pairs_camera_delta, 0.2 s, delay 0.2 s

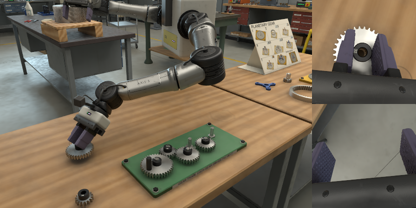R -350 -386 1140, -12 99 -1, -99 -12 4, 94. L -236 114 776, -50 81 -29, -77 -27 59, 26. Base. Camera 493, -1 -90 -43

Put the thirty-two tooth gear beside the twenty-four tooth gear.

R: position x=+0 y=+0 z=-1 | L: position x=+70 y=-59 z=-12 rotation rx=+0.1 ry=-3.1 rz=-1.2 grip=-13 | base forward=+0 left=+0 turn_left=+0.0
